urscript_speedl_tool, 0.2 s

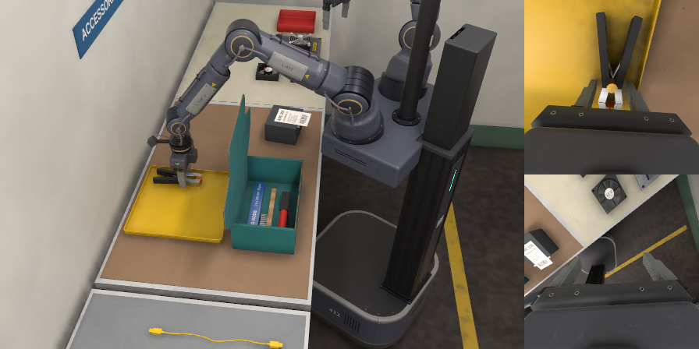R 259 909 1830, 0 100 0, 63 0 78, 110. L -248 1179 1291, 0 100 0, 15 0 99, 53. Base. Camera 1199, 0 67 74, 100 0 0

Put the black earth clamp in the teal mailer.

speedl(in_tool([0.000, 0.000, 0.000, 0.00, 0.00, 0.00]), a=5) # right
rq_move(0) # right
speedl(in_tool([0.000, 0.000, 0.004, 0.00, 0.00, 0.00]), a=5) # left
rq_move(226) # left
set_base([0.000, 0.000, 0.00])
